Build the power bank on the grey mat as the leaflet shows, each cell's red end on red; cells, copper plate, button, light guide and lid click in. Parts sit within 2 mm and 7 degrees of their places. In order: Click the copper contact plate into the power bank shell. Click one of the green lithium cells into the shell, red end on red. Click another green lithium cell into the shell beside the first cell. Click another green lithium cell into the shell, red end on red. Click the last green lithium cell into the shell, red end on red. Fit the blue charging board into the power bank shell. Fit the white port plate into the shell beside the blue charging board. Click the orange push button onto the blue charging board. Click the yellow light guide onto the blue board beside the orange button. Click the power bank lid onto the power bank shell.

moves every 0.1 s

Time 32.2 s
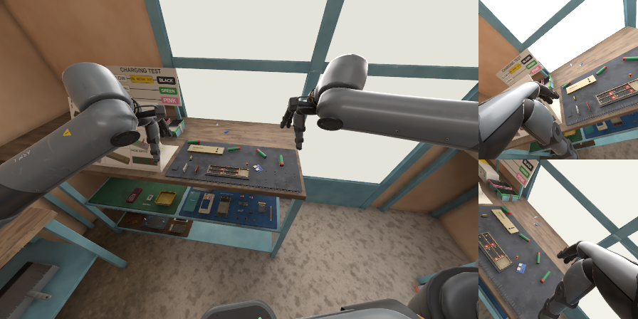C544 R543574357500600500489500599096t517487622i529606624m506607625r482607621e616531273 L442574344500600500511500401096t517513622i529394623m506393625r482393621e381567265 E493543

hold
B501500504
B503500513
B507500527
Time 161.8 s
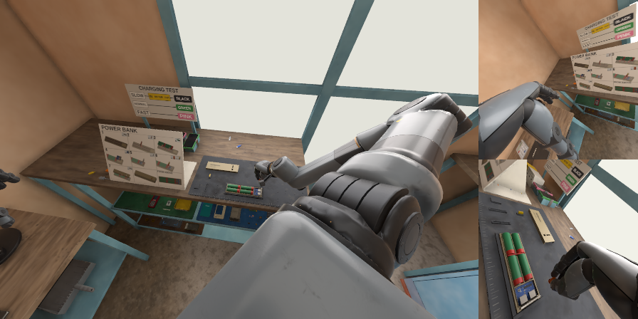C549 R525662359502600503462498593001t516536623i524554625m506553624r487542561e594551315 L383573287500600500569500428096t517513622i529394623m506393625r482393621e383565188 E456549

R493501480503539499500
R492501480504538500500t501506499m500499500r500500499
R491501481504538500500t502507498i500495498e493564484
R490505483504535500500r500500498e486561485
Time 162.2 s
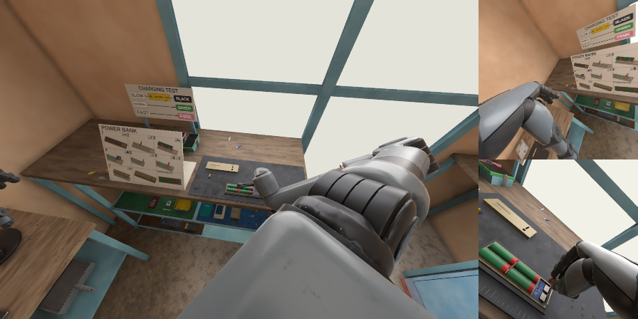C549 R522662351504600507519493598000t516537623i524555625m506552624r487542560e594574309 L383572287500600500569500428096t517513622i529394623m506393625r482393621e382565188 E456549

R490510485503530500500t502506499e481555486
R493515490502519500500t502505499i499493498e483538490
R497517495501508500500
R500511498t501504499i499494498
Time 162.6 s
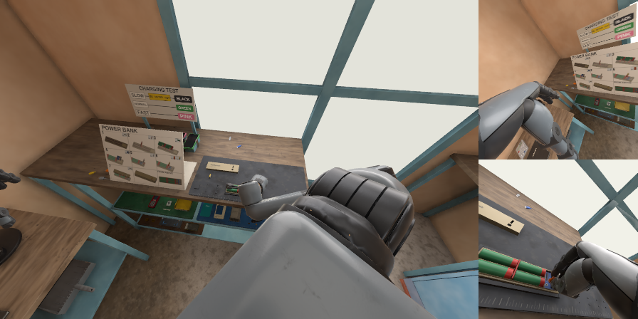C549 R520668346506599509547490587000t516537623i524555626m506552624r487542558e588591304 L383573287500600500569500428096t517513622i529394623m506393625r482393621e383565188 E456549

R500504499t501502499i500495498m500501500r500500501
R499500500500500500500
Rt502504499r500500502
Ri500496499
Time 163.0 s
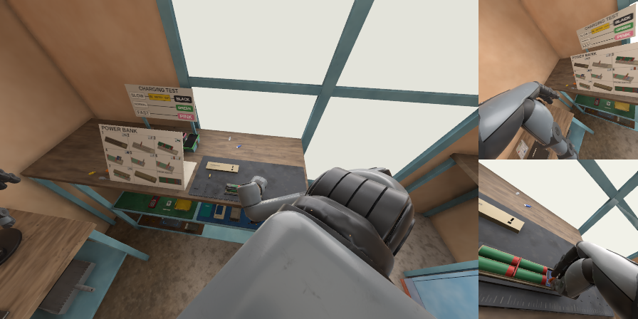C549 R519669346505599509548490587001t516536623i524554625m506553624r487542560e587592304 L383573287500600500569500428096t517513622i529394623m506393625r482393621e382565188 E456549

hold
hold
R503506502498500502500
R505511503496501503500
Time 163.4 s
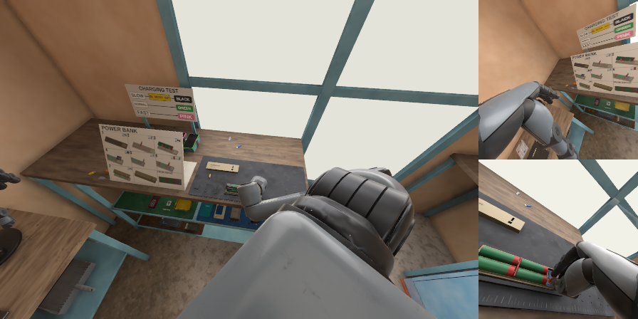C549 R519670347504600508548491587001t516536623i524555625m506553624r487542561e588591304 L383573287500600500569500428096t517513622i529394623m506393625r482393621e383565188 E456549

R505511502
R502508500
R500505499
hold
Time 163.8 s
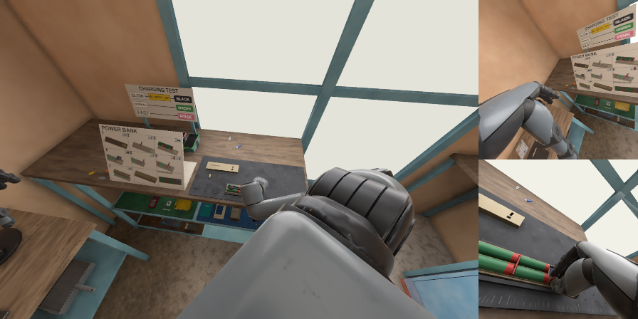C549 R520673347503600505549494587001t516536623i524555625m506553624r487542561e588592304 L383573287500600500569500428096t517513622i529394623m506393625r482393621e383565188 E456549

R500502500
R500501500t501504499
R500500500t501505499i500495498
R501499500m500499500r500500499
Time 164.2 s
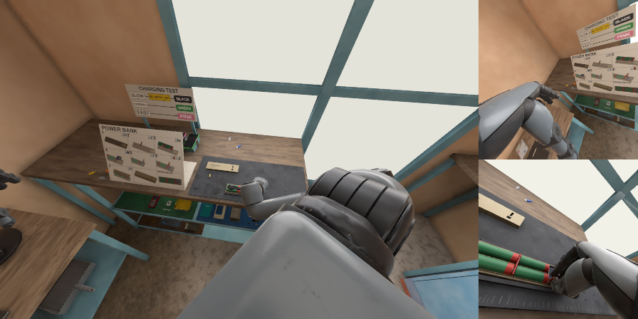C549 R520673347503600505549494587001t516536623i524554625m506553624r487542561e588592303 L383573287500600500569500428096t517513622i529394623m506393625r482393621e382565188 E456549

Rt502506498i500494498
R500500500i500495499r500500498
Rt502503499i500496499m500501500r500500499
Rr500500501
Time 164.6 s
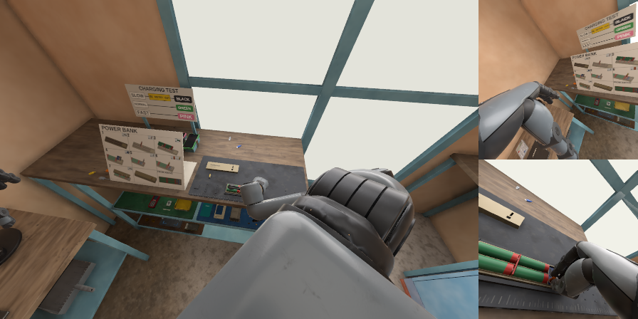C549 R521673347503600505549494587001t516536623i524555626m506552624r487542559e588592303 L383573287500600500569500428096t517513622i529394623m506393625r482393621e383565188 E456549

Rt501502499r500500501
Rt500501500i500499500m500499500
Rt500501500i500501500m500499500r500500499
Rt500499500i500502500m500501500
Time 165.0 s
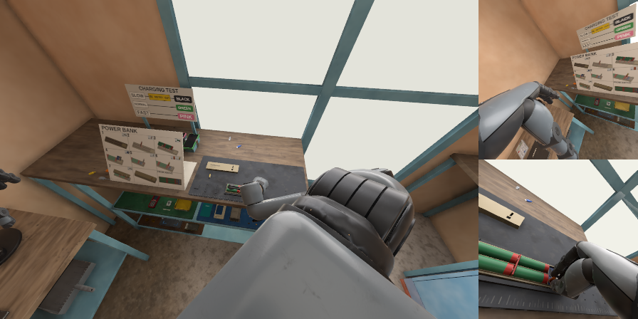C549 R520673347503600505549494587002t516535624i524555626m506552624r487542559e588592303 L383573287500600500569500428096t517513622i529394623m506393625r482393621e383565188 E456549

Rt500499500i500502500m500503500
Rt500498500i500503500
Rt500495500i501507500m500507501r500500501
Rt501494500i501508499m500508501r500499504
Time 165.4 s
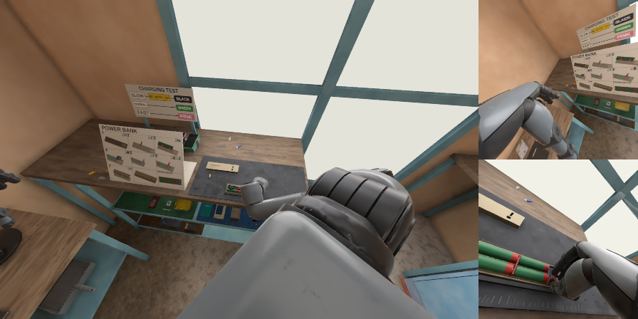C549 R521673347503600505549494587011t516532623i525560626m506558624r487541559e588592303 L383573287500600500569500428096t517513622i529394623m506393625r482393621e383565188 E456549

Rt501497500r500499505
Ri500502499m500504500r500499505
Rr500500504
hold
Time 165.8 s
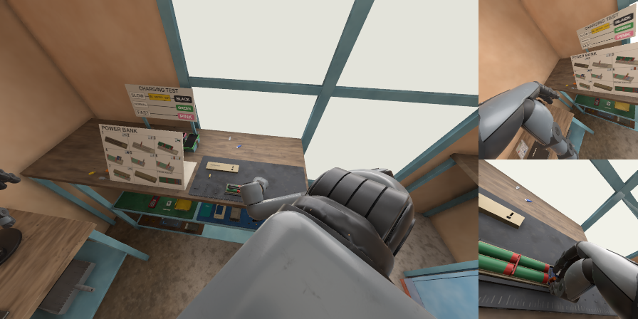C549 R521673347503600505549494587017t517530623i525564624m506563624r487540566e588592303 L383573287500600500569500428096t517513622i529394623m506393625r482393621e383565188 E456549

R500499500
R500491500
R499482500500498500500
R491474504500492501500e506483510
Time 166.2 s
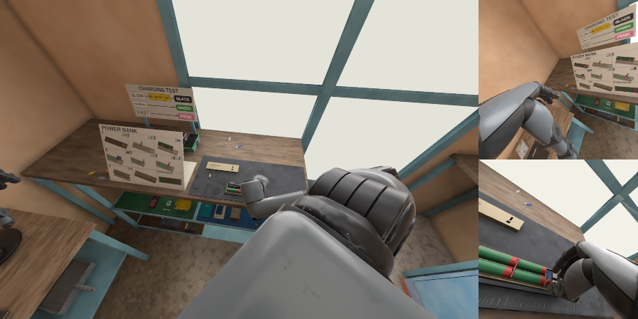C549 R520667347503600505546494588017t517530624i525564624m506564624r487541566e589590304 L383573287500600500569500428096t517513622i529394623m506393625r482393621e383565188 E456549

R482471509499484501500e504477517
R471480515499473500500
R462493520499464501500
R458500522499460501500
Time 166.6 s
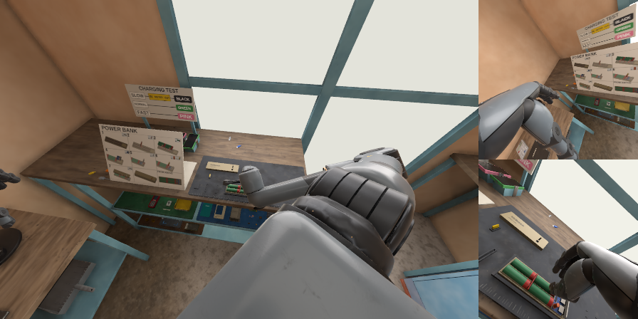C549 R506661354500600504504496600017t517530624i525564624m506564624r487541566e589581312 L383573287500600500569500428096t517513622i529394623m506393625r482393621e383565188 E456549

R458501522499460501500e490484522
R458500522500460502500e487486522
R458500522500459503500e485490520
R457501522500459503500e481491522
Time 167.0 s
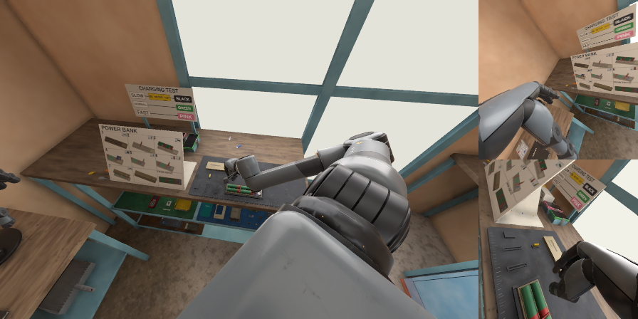C549 R488661364497600503446496584017t517530624i525564624m506564624r487541566e583576321 L383573287500600500569500428096t517513622i529394623m506393625r482393621e382565188 E456549

R458500522501460503500
R462500520501464502500
R466500518501468502500
R470500515501472503500
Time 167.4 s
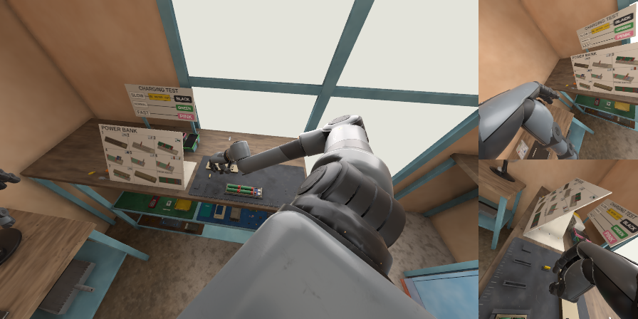C549 R472661372493600501411493546017t517530624i525564624m506564624r487541566e571571332 L383573286500600500569500428096t517513622i529394623m506393625r482393621e383565188 E456549

R478501511501479502500
R484502508501485501500
R486503507501487501500
R486504506501487501500
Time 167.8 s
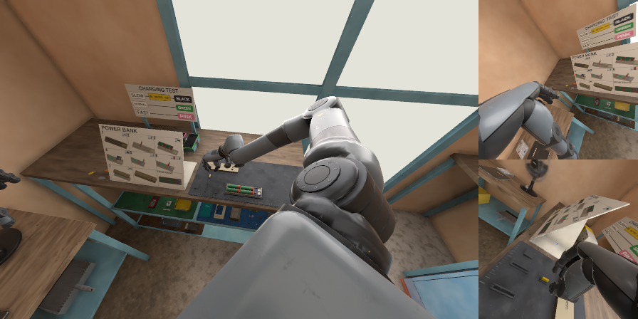C549 R464663376491600501403491523017t517530624i525564624m506564624r487541566e558564341 L383573287500600500569500428096t517513622i529394623m506393625r482393621e382565188 E456549

R489506507501489501500
R493512506501493500500
R497513503
R499507500500499500500
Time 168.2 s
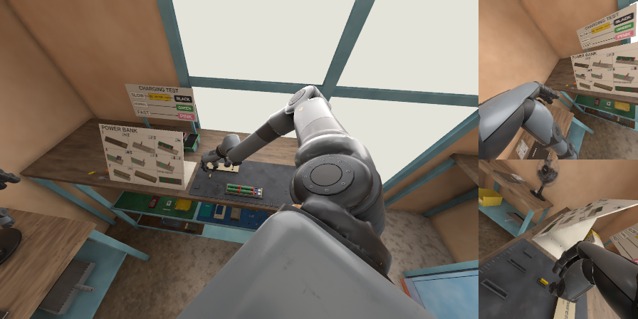C549 R461667378490600501402490514017t517530624i525564624m506564624r487541566e546559345 L383573286500600500569500428096t517513622i529394623m506393625r482393621e383565188 E456549

R501501500
hold
hold
hold
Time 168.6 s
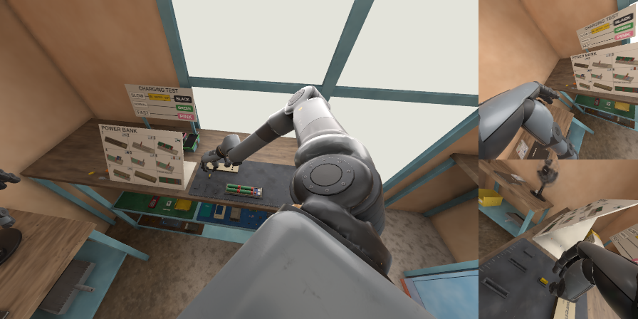C549 R461667378490599501402490514017t517530624i525564624m506564624r487541566e545559345 L383573287500600500569500428096t517513622i529394623m506393625r482393621e382565188 E456549

R497508495t500502500i500498500m500498500
R496516492500501500500t500503500i500499500m500499500
R498518494t501507498i500498499m500497499r500500497
R500515497500501500500t500501500i500501500m500499500r500500501
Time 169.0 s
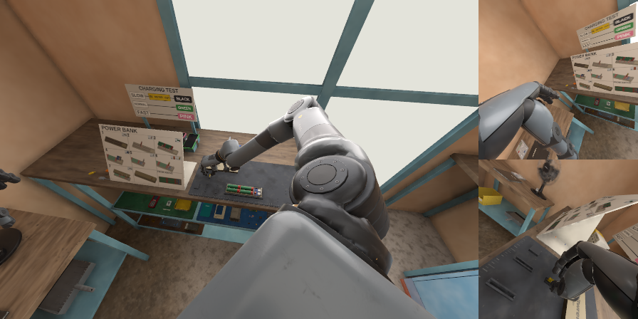C549 R460673375490600501402490515011t517534623i525562624m506562624r487541565e546566344 L383573287500600500569500428096t517513622i529394623m506393625r482393621e382565188 E456549

R500509498t500503499i500499500m500498499r500499500
Rt500503499i500498500r500500497
Rt500498501i500500501m500500501r500500501
Rt500499500i500501500m500500501r500500501
Rt500503500i500499500m500498500r500501500
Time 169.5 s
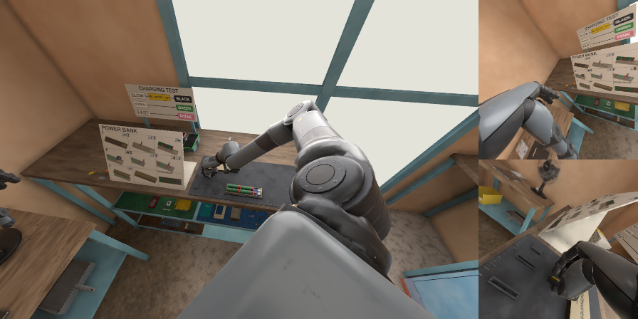C549 R460674375490600501402490515010t517535623i525562624m506560624r487540566e546568343 L383573287500600500569500428096t517513622i529394623m506393625r482393621e383565188 E456549

Rt500498501i500499500m500501500r500500501
Rt500502501i500496500m500495500
Rt500502500i500496500
Rt500505500i500495500
Rt500505500i500496500m500495500
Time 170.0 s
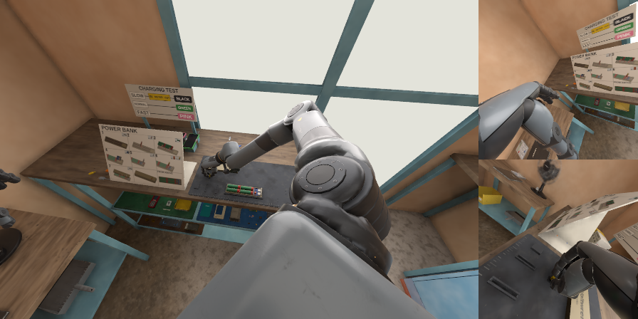C549 R460674375490600501402490515003t517537623i524557625m506556624r487540567e546568343 L383573287500600500569500428096t517513622i529394623m506393625r482393621e383565188 E456549

Ri500495500m500495500
Rt500502499i500499499m500499499
Rt501507497i500497499m500498498r500500499
Rt501512495i500496498m500496497r500500497
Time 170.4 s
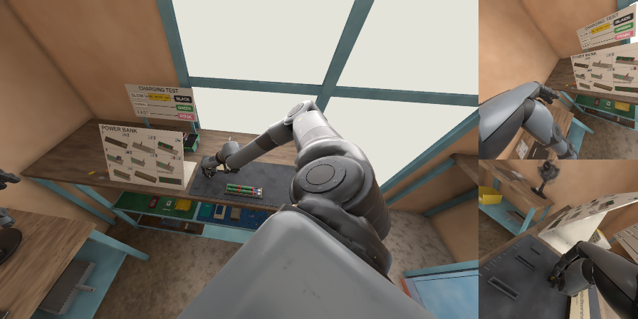C549 R460674375490600501402490515001t517538624i524556624m506555625r487540567e546568343 L383573287500600500569500428096t517513622i529394623m506393625r482393621e383565188 E456549

Rt501513495i500494498m500495497
Rt501512496m500494497r500500497
Rr500500497
Rr500500497
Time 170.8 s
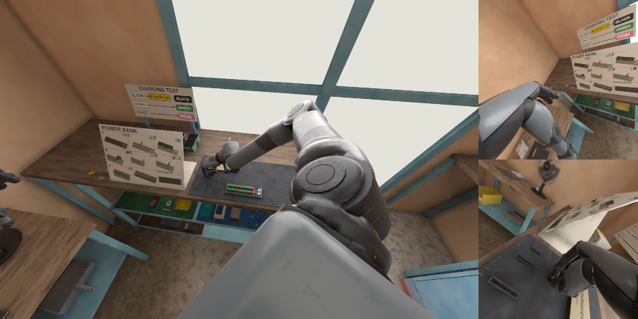C549 R460674375490600501402490515000t517540623i524556625m506555624r487540563e546568343 L383573287500600500569500428096t517513622i529394623m506393625r482393621e383565188 E456549

R500495500r500500497
R500486500
R504474499r500501497
R513464496
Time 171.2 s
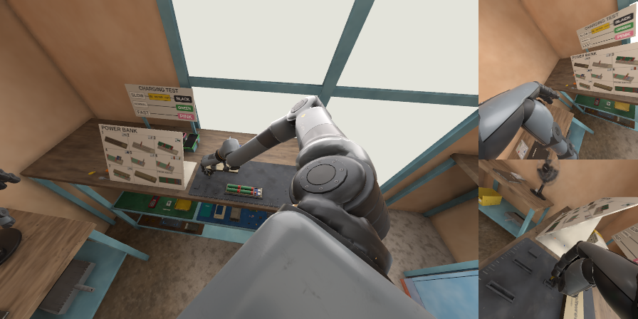C549 R461668375490600501402490515000t517540623i524556625m506555624r487541559e549563343 L383573286500600500569500428096t517513622i529394623m506393625r482393621e383565187 E456549

R527468489500500501500
R543482482i499493497r500501499
R555495478500500501500
R557500478500500502500
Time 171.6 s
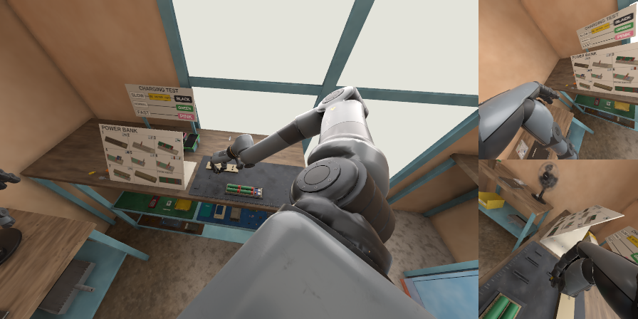C549 R477659368489599502402489516000t517539623i524555624m506555624r487542557e568556337 L383573287500600500569500428096t517513622i529394623m506393625r482393621e383565188 E456549

R556501478
R555501478499500502500
R555501478500500502500
R555501477500500502500e518472482
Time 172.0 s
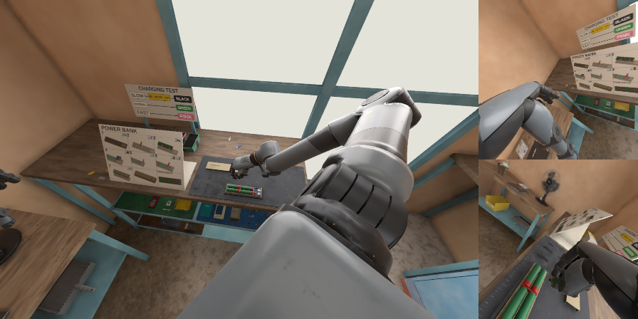C549 R501659359486599502402486516000t517539623i524555624m506555624r487542557e584551326 L383573286500600500569500428096t517513622i529394623m506393625r482393621e383565188 E456549

R552505478e507473490
R542514483500500501500e506488493
R530521488
R515521494
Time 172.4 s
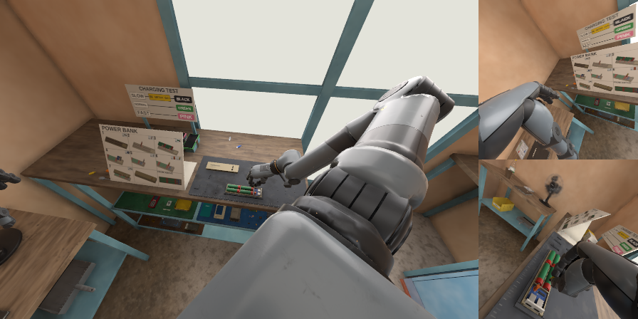C549 R519664352484599502402484515000t517539623i524555624m506555624r487542557e587545322 L383573287500600500569500428096t517513622i529394623m506393625r482393621e383565188 E456549

R505516498
R501508500
hold
hold
